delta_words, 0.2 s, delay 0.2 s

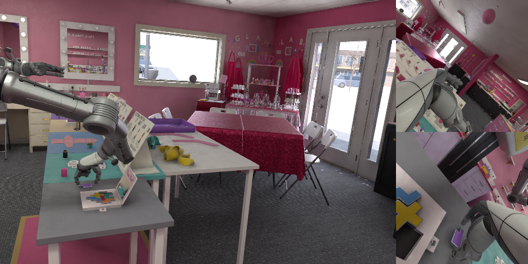R -450 537 1317, -14 94 31, -95 -3 -32, 38, tips 12 13 134, 17 88 136, 7 47 80, -11 43 71. L -701 81 1541, 87 17 -47, -49 9 -87, 104, tips 9 10 133, 25 -112 135, 7 -113 135, -11 -113 131. Base. Camera 1371, 2 21 98, 100 -7 0

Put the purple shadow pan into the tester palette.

R down 19 close 7t501503500i500490500m500500500r500500500 L right 0 tipaway 0 B500500500
